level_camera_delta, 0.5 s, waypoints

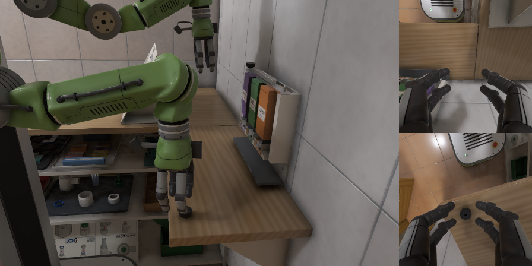R -37 362 480, 4 100 -1, 15 0 99, 38, tips 18 -27 147, 18 27 147, -18 27 147, -18 -27 147. L 21 163 944, 10 100 1, -11 0 99, 58, tips 18 37 146, 18 -37 146, -18 -37 146, -18 38 147. Base. Camera 404, 1 40 92, 100 -2 0

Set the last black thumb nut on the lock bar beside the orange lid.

R500517500500499500499t500500500i500500500m500500500r500500500 L500500500500501500499t500500500i500499500m500500500r500500500 B500500500
